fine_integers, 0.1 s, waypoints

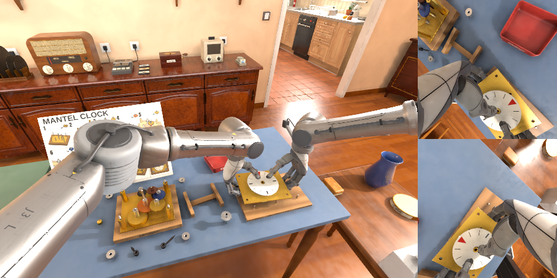R 549 -402 70, 0 71 -70, -9 -70 -71, 60, tips 12 13 134, 25 89 135, 7 89 135, -11 90 132. L 565 -301 70, -19 -68 -71, -10 -70 70, 60, tips 12 -12 134, 25 -89 136, 7 -89 135, -11 -90 132. Base. Camera 140 -29 638, 76 -22 -61, -28 -96 0
54906,-40204,7004,-23501,996,446,6015,1240,1271,13374,2480,8915,13523,653,8898,13527,-1112,8989,13151,56485,-30147,7009,23553,-2082,-1760,6032,1232,-1245,13404,2512,-8912,13564,663,-8882,13550,-1139,-8973,13157,0,0,0

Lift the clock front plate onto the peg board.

54866,-39907,6007,-23523,1008,459,5828,1225,1278,13373,2414,8463,13503,653,8896,13531,-1096,8735,13140,56297,-29815,6050,23587,-2072,-1737,5926,1237,-1170,13403,2499,-8483,13528,664,-8808,13547,-1179,-8677,13131,-5,-1,-3
